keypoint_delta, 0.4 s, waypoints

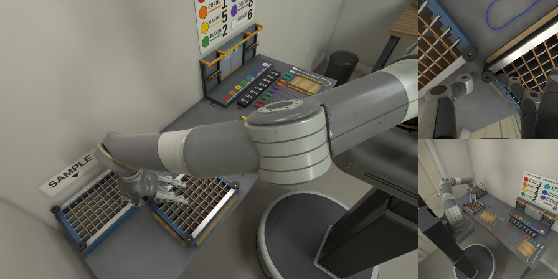R -250 688 318, 0 100 0, 99 0 15, 36, tips 0 -31 176, 30 121 160, 0 28 178, -30 122 160. Base. Camera 1556, -6 77 64, 100 7 0

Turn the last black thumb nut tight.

R501488500473500495526501504t500483500i500502498m500517500r500503498 B500500501
